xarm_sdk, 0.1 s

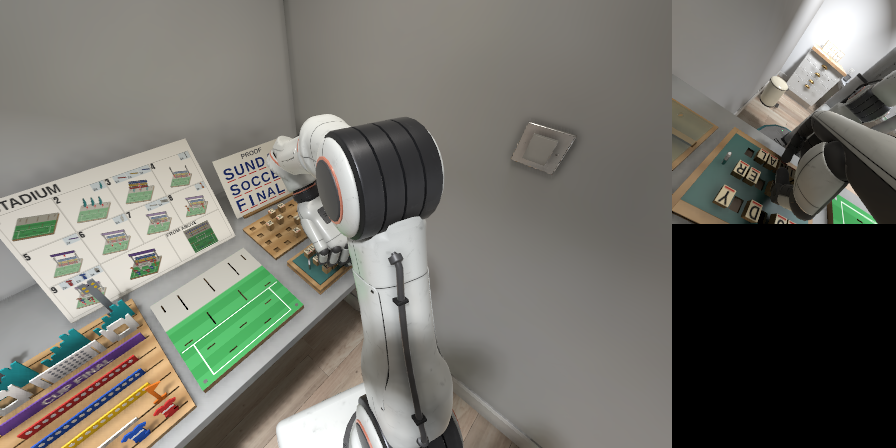R 466 -65 31, 0 0 -100, -93 -37 0, 3, tips 25 49 155, 26 83 157, 9 64 89, -14 60 80, -31 59 72. Camera 17 125 637, 66 -27 -70, -38 -92 0
arm.set_servo_cartesian([465.8, -65.1, 30.6, 180.0, 0.1, -68.3])
arm.set_gripper_position(17)
arm.move_thumb(24.6, 49.4, 154.7)
arm.move_index(25.6, 82.8, 156.7)
arm.move_middle(9.3, 64.1, 89.3)
arm.move_ring(-14.1, 60.3, 79.5)
arm.move_little(-31.4, 59.1, 71.9)

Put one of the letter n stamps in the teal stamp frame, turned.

arm.set_servo_cartesian([465.4, -65.5, 30.2, 180.0, 0.1, -68.3])
arm.set_gripper_position(26)
arm.move_thumb(24.7, 47.9, 154.7)
arm.move_index(25.5, 83.8, 156.6)
arm.move_middle(9.3, 64.2, 89.3)
arm.move_ring(-14.1, 59.3, 79.5)
arm.move_little(-30.3, 59.1, 72.1)
